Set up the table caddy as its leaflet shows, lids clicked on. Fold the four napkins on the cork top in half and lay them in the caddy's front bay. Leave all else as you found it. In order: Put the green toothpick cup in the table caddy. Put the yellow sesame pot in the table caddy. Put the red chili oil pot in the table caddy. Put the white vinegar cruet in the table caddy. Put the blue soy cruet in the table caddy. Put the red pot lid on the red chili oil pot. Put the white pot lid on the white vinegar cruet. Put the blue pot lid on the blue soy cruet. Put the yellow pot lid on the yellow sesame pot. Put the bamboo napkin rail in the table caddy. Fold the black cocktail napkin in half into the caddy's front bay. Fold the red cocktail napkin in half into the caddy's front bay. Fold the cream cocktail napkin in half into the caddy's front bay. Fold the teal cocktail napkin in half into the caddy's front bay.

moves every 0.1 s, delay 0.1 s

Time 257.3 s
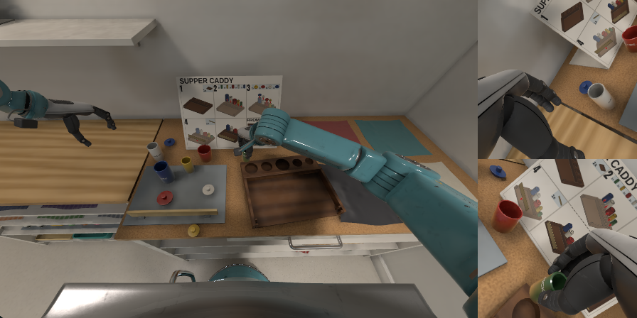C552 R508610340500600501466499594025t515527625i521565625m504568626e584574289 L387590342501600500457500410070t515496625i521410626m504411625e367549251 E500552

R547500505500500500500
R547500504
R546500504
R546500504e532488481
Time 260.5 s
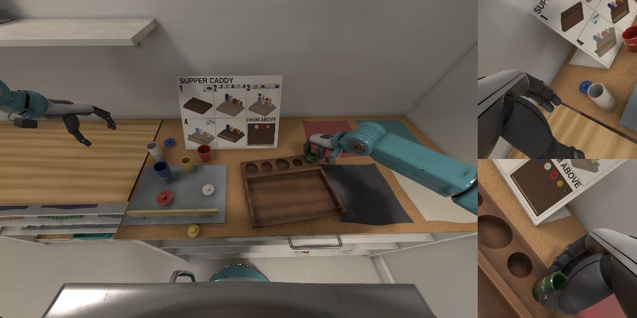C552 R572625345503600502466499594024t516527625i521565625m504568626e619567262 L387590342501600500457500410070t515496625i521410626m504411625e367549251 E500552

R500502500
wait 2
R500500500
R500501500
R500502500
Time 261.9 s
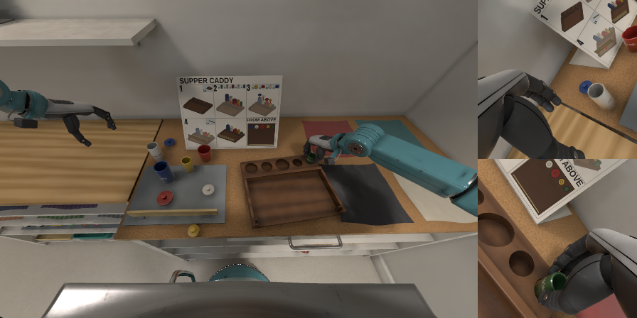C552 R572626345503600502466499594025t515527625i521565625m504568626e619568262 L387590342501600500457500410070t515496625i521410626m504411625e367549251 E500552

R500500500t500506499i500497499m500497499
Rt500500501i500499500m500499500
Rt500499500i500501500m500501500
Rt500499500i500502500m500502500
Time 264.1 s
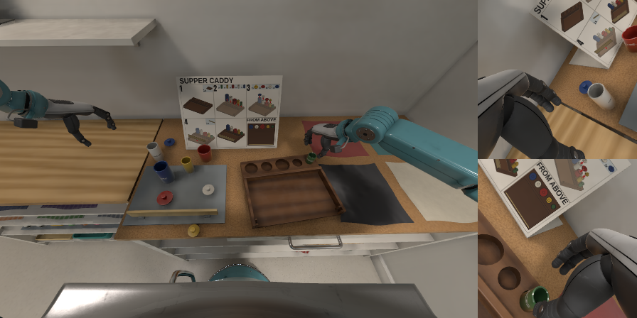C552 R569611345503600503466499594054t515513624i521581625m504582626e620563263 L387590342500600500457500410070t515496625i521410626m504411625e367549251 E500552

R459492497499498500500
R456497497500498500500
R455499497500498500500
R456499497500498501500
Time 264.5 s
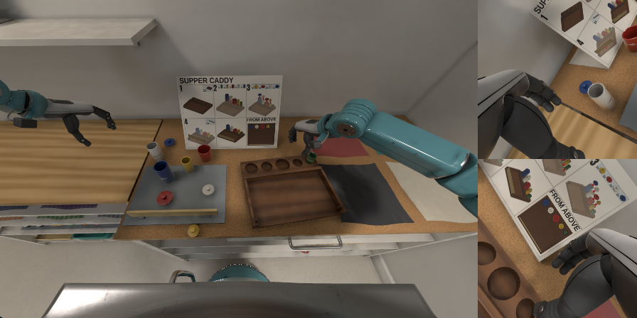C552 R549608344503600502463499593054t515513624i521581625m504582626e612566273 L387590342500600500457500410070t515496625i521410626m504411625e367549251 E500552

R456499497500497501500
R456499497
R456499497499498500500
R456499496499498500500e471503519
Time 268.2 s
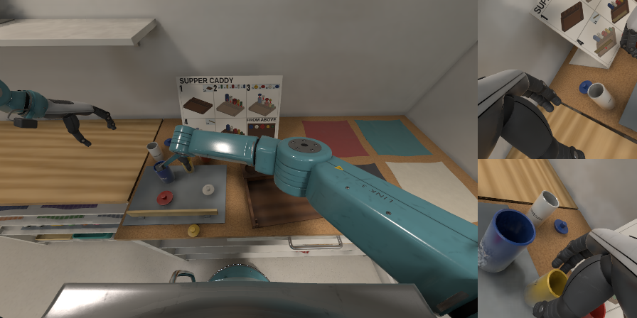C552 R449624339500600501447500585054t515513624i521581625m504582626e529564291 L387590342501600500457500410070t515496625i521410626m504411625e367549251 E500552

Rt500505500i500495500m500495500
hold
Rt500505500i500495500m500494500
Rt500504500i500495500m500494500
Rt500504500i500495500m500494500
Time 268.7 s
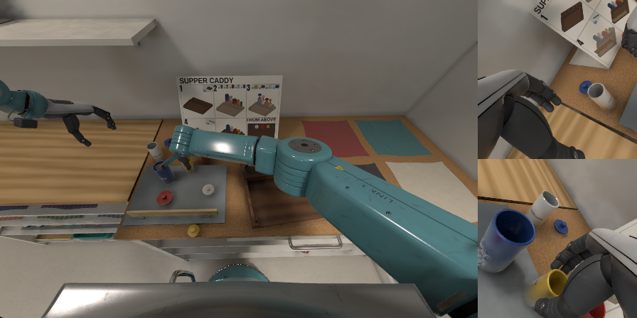C552 R449624339500600501447500585044t515517624i521576625m504576626e529564291 L387590342501600500457500410070t515496625i521410626m504411625e367549251 E500552

Rt500504500i500495500m500494500
Rt500504500i500496500m500494500
Rt500504500i500496500m500494500
Rt500499500i500496500m500499499
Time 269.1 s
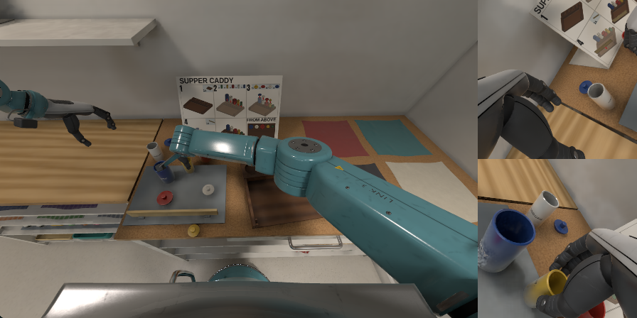C552 R449624339500600501447500585034t515521625i521570625m504569626e529564291 L387590342501600500457500410070t515496625i521410626m504411625e367549251 E500552

Ri500495500m500500499
Rt500504499i500499500m500497499
Rt501511498i500498499m500495499
hold
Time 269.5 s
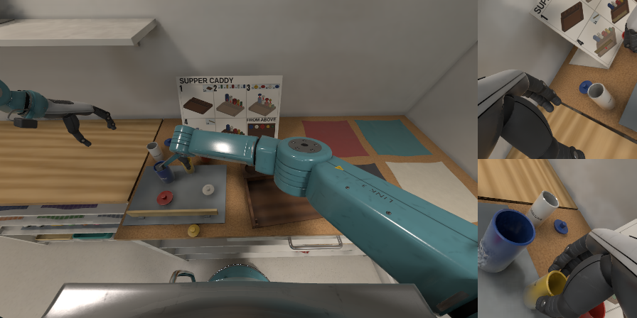C552 R449624339500600501447500585033t515520624i521568626m504568625e529564291 L387590342501600500457500410070t515496625i521410626m504411625e367549251 E500552

Rt501511498i500496499
Ri500495499
Rm501495499
hold
Rt500510498
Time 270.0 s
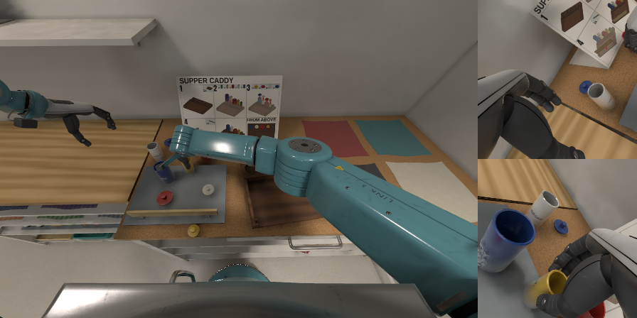C552 R449624339500600501447500585031t516522624i521568625m504568626e529564291 L387590342501600500457500410070t515496625i521410626m504411625e367549251 E500552

hold
R500499500
R500496500
R500491500
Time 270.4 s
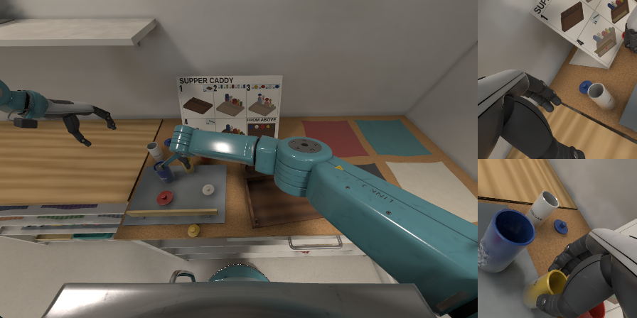C552 R449624339500600501447500585031t516522624i521568625m504568626e529564291 L387590342501600500457500410070t515496625i521410626m504411625e367549251 E500552

R500484500
R500478500
R504471500e509484509
R511469500t500512498i499494499m500494498
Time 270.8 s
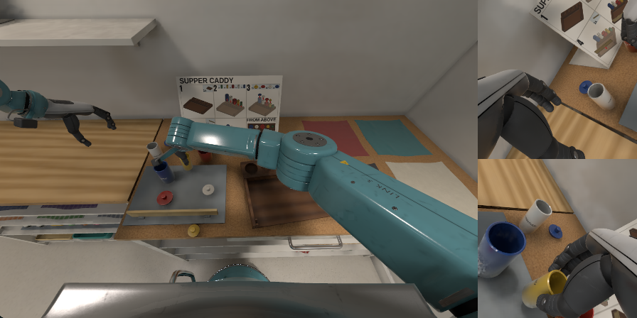C552 R449616339500600501447499585031t516522624i522568625m504568626e530562292 L387590342501600500457500410070t515496625i521410626m504411625e368549251 E500552

R525477502500501500500t500513497m500493497
R536487502499502500500t500514497i499493498
R543494503499503500500
R544498503500503500500e543498508
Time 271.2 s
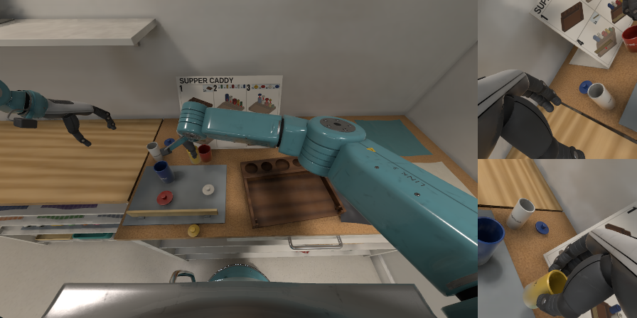C552 R460607339500600501449499586031t516522624i521567625m504568625e541557298 L387590342501600500457500410070t515496625i521410626m504411625e367549251 E500552

R544500502500502499500
R544500502499502499500
R543500502499503500500
R543500503
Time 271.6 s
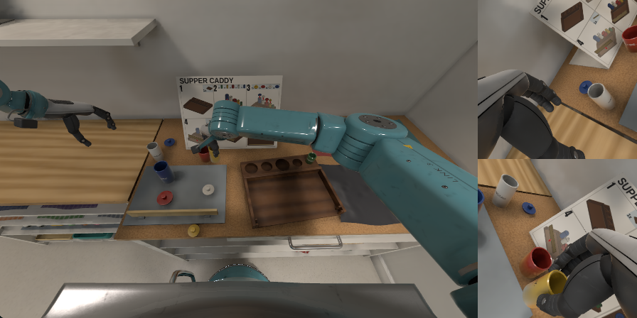C552 R479607340500600501452499588031t516522624i521567625m504568625e560557300 L387590342501600500457500410070t515496625i521410626m504411625e367549251 E500552

R544500503500502500500
R544500503500503499500e538497493
R543500502e537495492
R543499502499502500500e537496490
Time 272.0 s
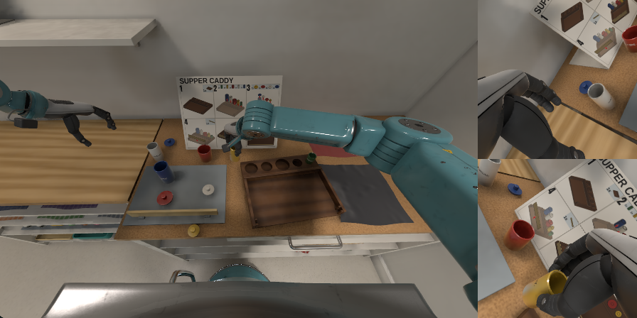C552 R500607341500600501456499590031t516522624i521567625m504568625e581557296 L387590342501600500457500410070t515496625i521410626m504411625e367549251 E500552

R544500503499503500500e536497487
R544499503e535496485
R543499502500502500500e533496484
R543500502500503500500e532496483
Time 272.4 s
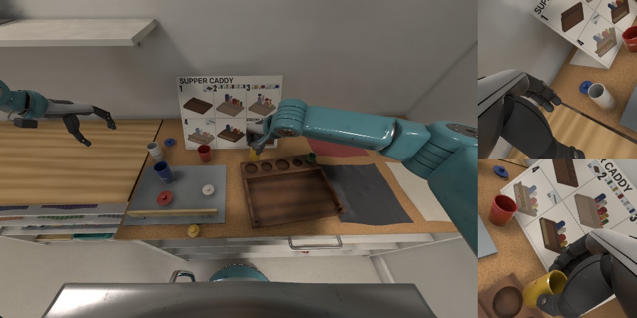C552 R519607342500600501459499591031t516522624i521567625m504568625e596556290 L387590342501600500457500410070t515496625i521410626m504411625e367549251 E500552

R543500503500503499500
R544499503500502499500
R544499503500502500500
R544500503500503500500
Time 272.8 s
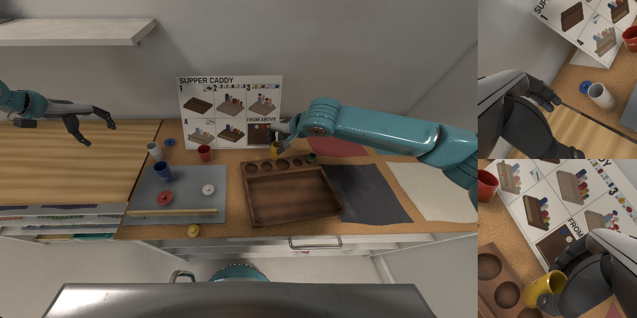C552 R537606343500600501462499593031t516522624i521567625m504568625e609554281 L387590342501600500457500410070t515496625i521410626m504411625e367549251 E500552

R543500502
R542501502500503500500
R537507502e516495482
R529514502
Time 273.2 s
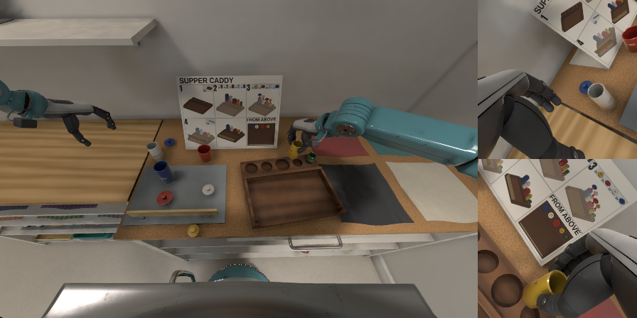C552 R553607344500600501466499594031t516522624i521567625m504568625e616553274 L387590342501600500457500410070t515496625i521410626m504411625e367549251 E500552

R517518502500501499500
R506520500
R500515500t499513498m500493498
R499509500
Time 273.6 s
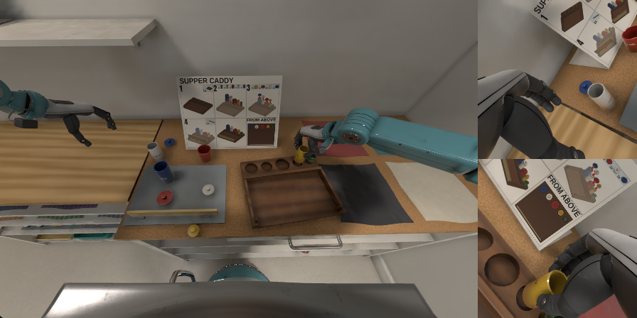C552 R559615344501600501466499594031t516522624i521567625m504568625e619554270 L387590342501600500457500410070t515496625i521410626m504411625e367549251 E500552

R500505500
hold
hold
hold
R500501500500500499500
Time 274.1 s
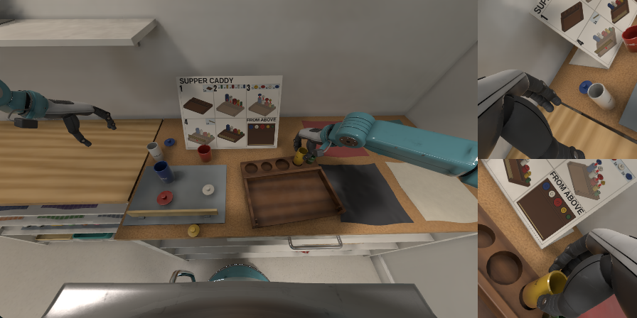C552 R559617344501600501466499594031t515522625i521567625m504568625e618555271 L387590342501600500457500410070t515496625i521410626m504411625e367549251 E500552

R499503500500500498500
R499504500
R499504500
R500504500
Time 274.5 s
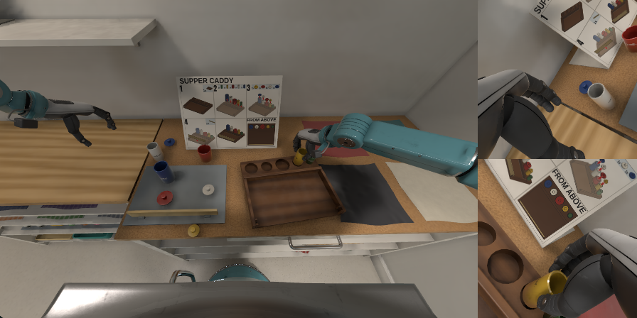C552 R559618344503600501466500594031t515522625i521567625m504568625e618556271 L387590342501600500457500410070t515496625i521410626m504411625e368549251 E500552

R500504500
R500505500
R500506500
R500506500
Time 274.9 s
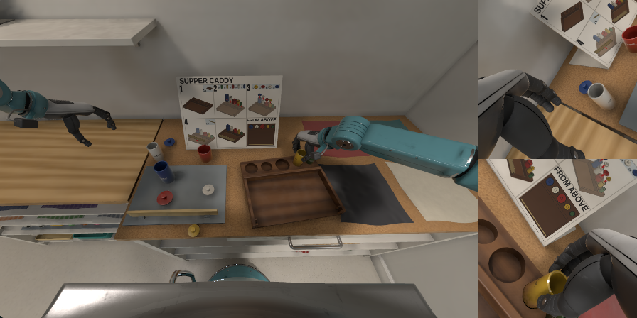C552 R559620344503600501466500594031t515522625i521567625m504568625e617556271 L387590342501600500457500410070t515496625i521410626m504411625e367549251 E500552

R500505500
R500505500
R500505500
R500504500
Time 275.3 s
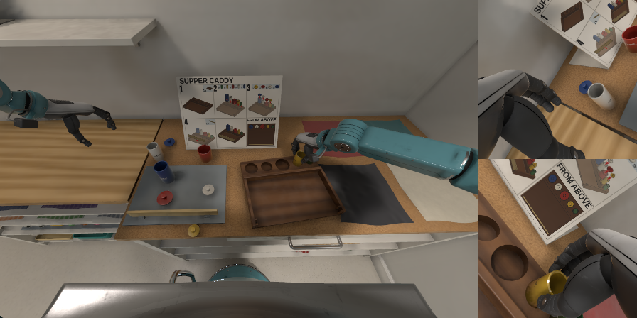C552 R559623344503600501466500594031t515522625i521567625m504568625e617558271 L387590342501600500457500410070t515496625i521410626m504411625e367549251 E500552

R500503500
R500501500
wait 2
Rt500507499i500497500m500496499
Rt500501500i500499500m500499500
Rt500499500i500501500m500501500
Rt500498500i500502500m500502500
Rt500498500i500502500m500502500
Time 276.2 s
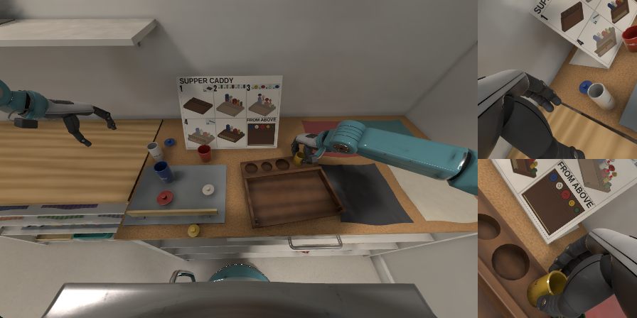C552 R559623345503600501466500594034t515520625i521568625m503569626e617558271 L387590342501600500457500410070t515496625i521410626m504411625e368549251 E500552

Rt500498500i500503500m500503500
Rt500493500i500509500m500509500
Ri500509500m501510500
Ri500507500
hold
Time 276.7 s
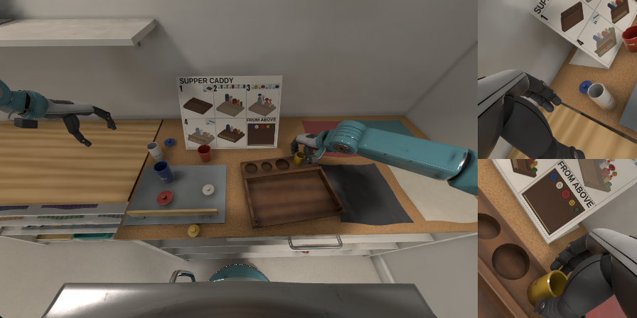C552 R559623344503600501466500594050t514514625i521578625m504579626e617558271 L387590342501600500457500410070t515496625i521410626m504411625e367549251 E500552

Rt501500499i500502500
Ri500501500
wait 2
R500495500t500497500i500503500m500502499
R500490500t500492500i500508500m500508499
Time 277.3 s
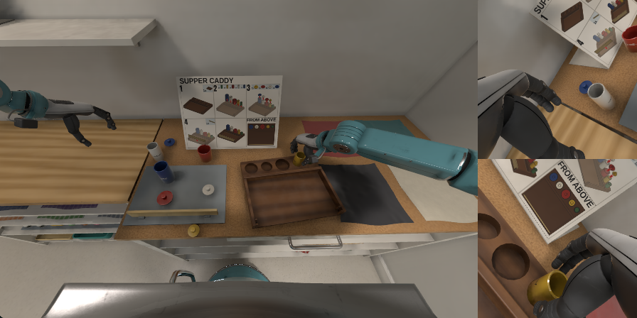C552 R559623344503600501466500594052t515513624i521580625m504581626e617558271 L387590342501600500457500410070t515496625i521410626m504411625e367549251 E500552

R500483500t500490501i500510500m500509500
R499478500
R493473501t500496500
R486472502e496488509
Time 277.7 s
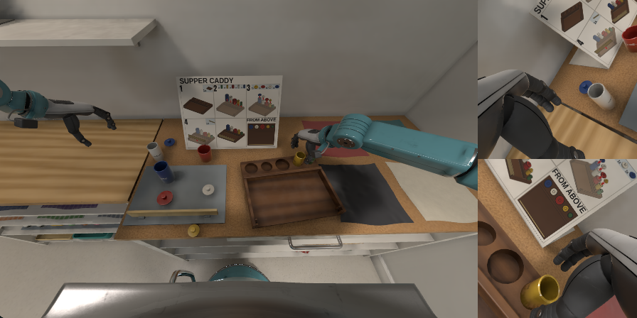C552 R559617344503600501466500594070t515504625i521589625m504589625e618556271 L387590342501600500457500410070t515496625i521410626m504411625e367549251 E500552

R473480503499499500500e488492517
R462491504e480500522
R457499505500498500500e475505524
R457501505e473506523
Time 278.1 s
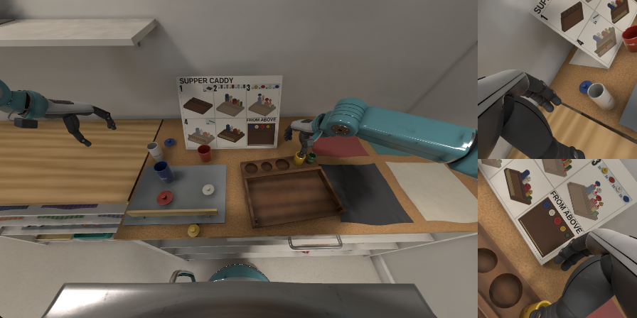C552 R548608346503600500466501594072t515503624i521590625m504590626e613553278 L387590342500600500457500410070t515496625i521410626m504411625e367549251 E500552

R457501504500499501500e471506523
R456500505500499501500e469505522
R456501505e468505520
R456501505500499501500e466504518
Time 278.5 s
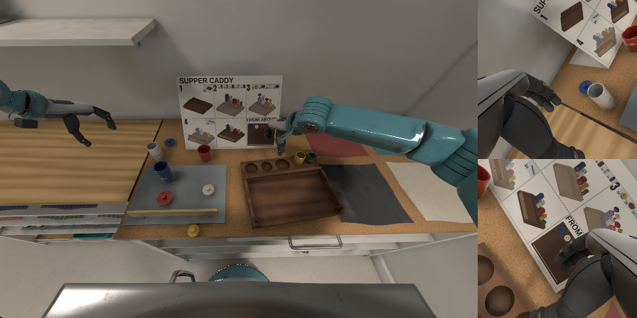C552 R528609348502600500464500593072t515503624i521590625m504590626e597556289 L387590342500600500457500410070t515496625i521410626m504411625e367549251 E500552

R457501504500498501500
R457501504
R457501505
R456501505500499501500
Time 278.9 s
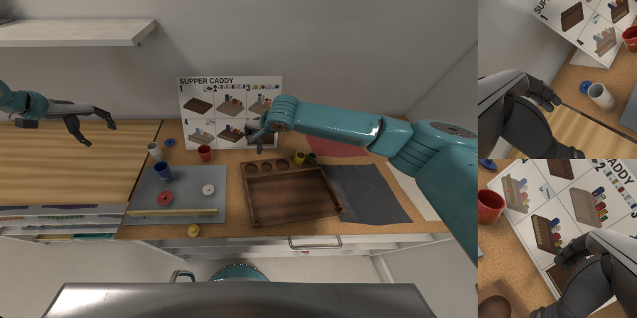C552 R509610350501600500462500592072t515503624i521590625m504590626e582558296 L387590342500600500457500410070t515496625i521410626m504411625e367549251 E500552

R456501505
R457501504500498501500e460499508
R457501504e460497506
R457500505
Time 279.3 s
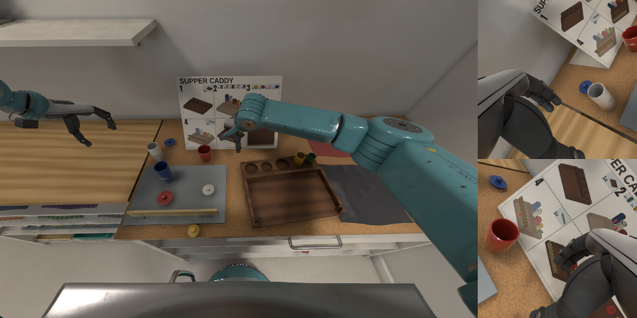C552 R493610352501600499460501592072t515503624i521590625m504590626e569558299 L387590342500600500457500410070t515496625i521410626m504411625e367549251 E500552

R457501505501499501500
R457503505501498501500
R462508504
R469512504
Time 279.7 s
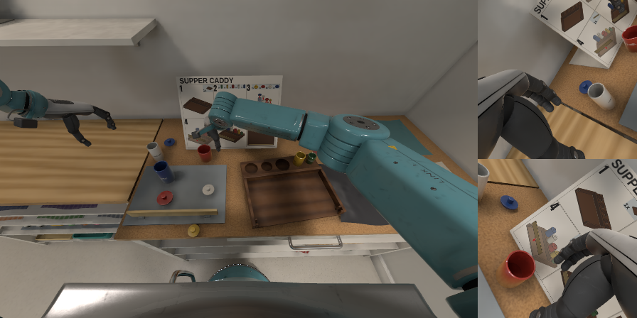C552 R472611355500600499458500591072t515503624i521590625m504590626e545558298 L387590342500600500457500410070t515496625i521410626m504411625e367549251 E500552

R478516504
R486517503
R492514502
R495508502
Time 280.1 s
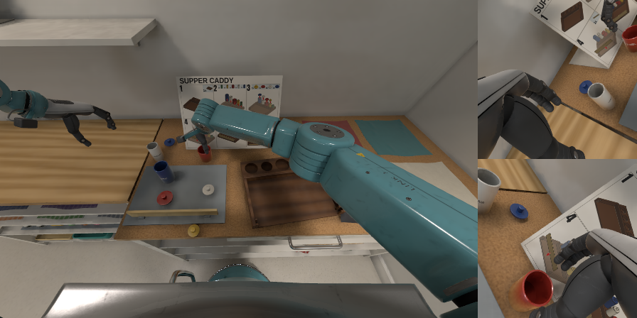C552 R464617356500600500458500591072t515503624i521590625m504590626e535560295 L387590342500600500457500410070t515496625i521410626m504411625e368549251 E500552

R497504501
hold
hold
hold
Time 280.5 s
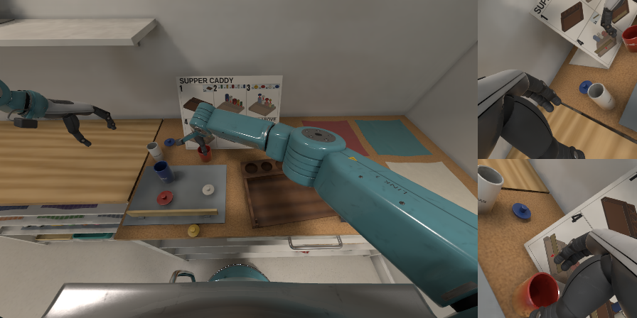C552 R463619356500600500458500591072t515503624i521590625m504590626e534561294 L387590342501600500457500410070t515496625i521410626m504411625e367549251 E500552

R501509500
R501518501
R500522501
R500521501
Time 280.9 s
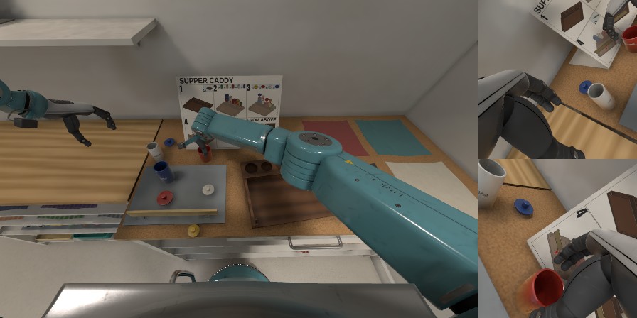C552 R463624357500600500458500591072t515503624i521590625m504590626e533562293 L387590342500600500457500410070t515496625i521410626m504411625e367549251 E500552

R501513500
hold
hold
hold
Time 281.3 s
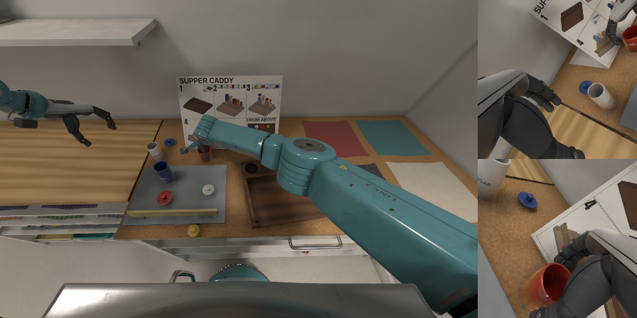C552 R463628357500600500458500591072t515503624i521590625m504590626e531565292 L387590342500600500457500410070t515496625i521410626m504411625e367549251 E500552

Rt500504500i500497500m500497500
Rt500506500i500495500m500495500
Rt500506500i500494500
Rt500505500i500495500m500495500
Rt500505500i500495500m500495500
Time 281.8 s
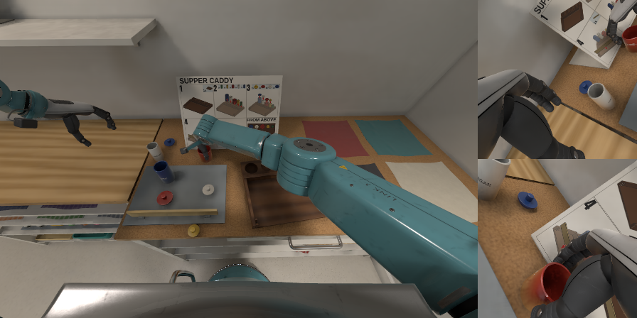C552 R463628357500600500458500591062t515508624i521585625m504585626e531565292 L387590342501600500457500410070t515496625i521410626m504411625e367549251 E500552

Rt500505500i500495500m500495500
Rt500504500i500495500m500495500
Rt500504500i500495500m500495500
Rt500499500i500495500m500499500
Rt500503500i500499500m500499499
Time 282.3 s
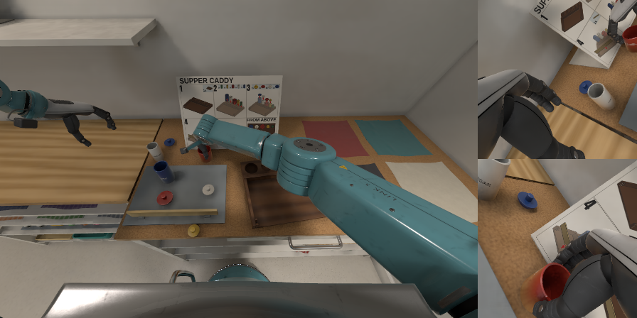C552 R463628357500600500458500591052t515512624i521578625m504579626e531565292 L387590342501600500457500410070t515496625i521410626m504411625e367549251 E500552

Rt500509499i500497499m500498499
Rt501515498i500494499m500496499
Ri500493499
Rt501514498i500491499m500494499
Rt500513499
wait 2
R500496500
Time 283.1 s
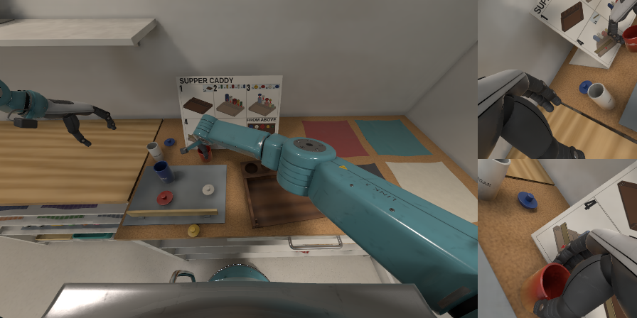C552 R463628357500600500458500591049t515514624i521577625m504579625e531565292 L387590342501600500457500410070t515496625i521410626m504411625e367549251 E500552

R500490501
R500482501e504489507
R501477500
R508472498
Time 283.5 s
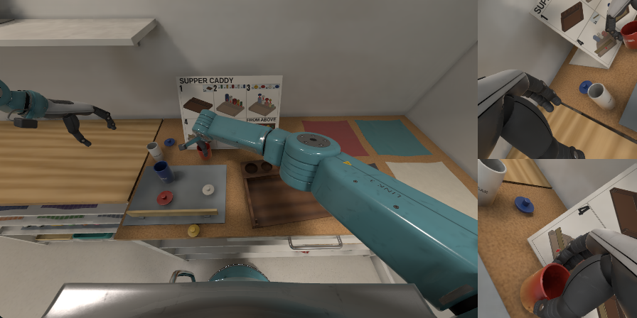C552 R463622357500600500458500591049t515514624i521577625m504579625e533561294 L387590342501600500457500410070t515496625i521410626m504411625e368549251 E500552

R517472497
R530480495499502500500
R540490493499503500500
R546496492500504500500e551500506
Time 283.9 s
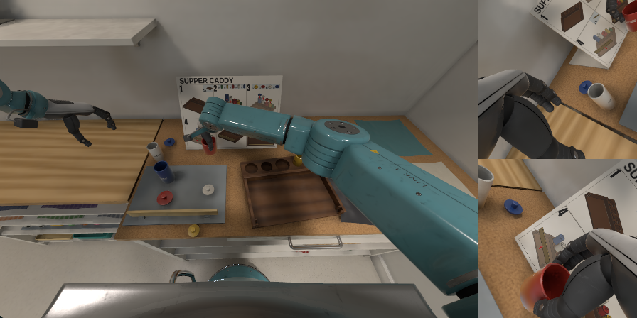C552 R472613355500600500460500592049t515514624i521577625m504579625e544559298 L387590342501600500457500410070t515496625i521410626m504411625e368549251 E500552

R547498492500503500500e549499503
R546499491499503499500e547500499
R546500491499503499500e545501496
R546500492499503500500e544500493
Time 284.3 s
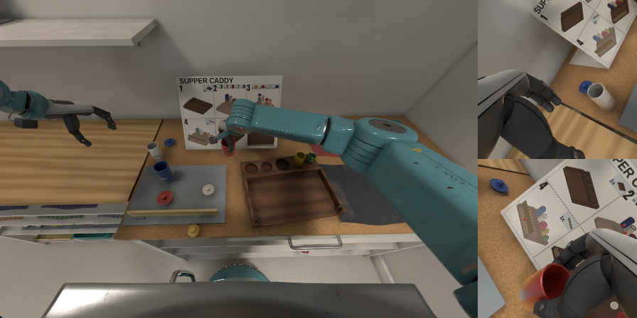C552 R491612351500600501464499593049t515514624i521577625m504579625e565559299 L387590342501600500457500410070t515496625i521410626m504411625e367549251 E500552

R546500492499503500500e543499490
R546499492499503500500e542498488
R546499492499503500500e541497486
R546499492500503500500e540497484
